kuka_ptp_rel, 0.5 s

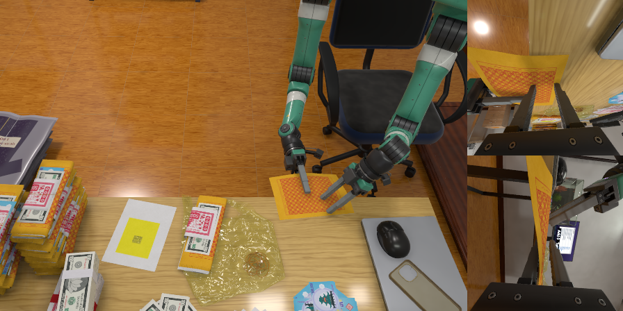R joints -21 2 76 -59 24 147, 431 56 -1, 75 66 0, -1 0 100, 17. L joints 4 18 108 -155 98 144, 439 128 16, 43 -38 -82, 67 74 0, 37. Torso joints 137. Base. Camera 1151 256 998, -54 -35 -76, -56 82 2

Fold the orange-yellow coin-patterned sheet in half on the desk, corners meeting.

R: PTP_REL {A1 -0.02, A2 -0.02, A3 0.17, A4 -0.43, A5 -0.04, A6 0.52}
R: GRIP(0.0)
L: GRIP(37.5)
